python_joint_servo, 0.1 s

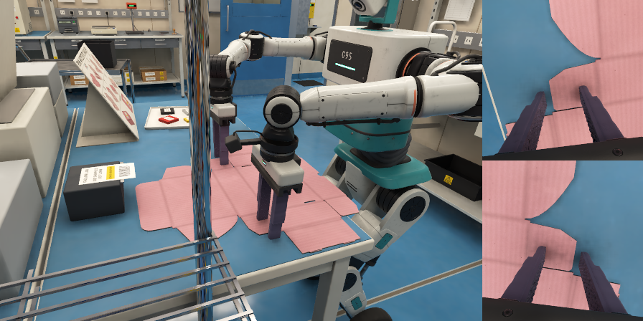R joints 93 6 -96 65 -83 82 -124, 531 9 14, 0 7 -100, 5 -100 -7, 50. L joints 103 54 -110 84 -78 79 -150, 515 343 14, 0 -6 -100, 5 -100 6, 50. Torso joints 307. Base. Camera 746 837 431, -28 -85 -45, -95 30 3
right.servo_j([1.617, 0.103, -1.681, 1.134, -1.447, 1.440, -2.165])
right.gripper.move(0.050)
left.servo_j([1.790, 0.945, -1.926, 1.468, -1.367, 1.378, -2.614])
left.gripper.move(0.050)
torso.move(0.307)
base.move(0.000, 0.000, 0.000)

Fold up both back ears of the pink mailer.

right.servo_j([1.615, 0.089, -1.681, 1.118, -1.447, 1.439, -2.168])
left.servo_j([1.787, 0.938, -1.925, 1.468, -1.364, 1.375, -2.607])
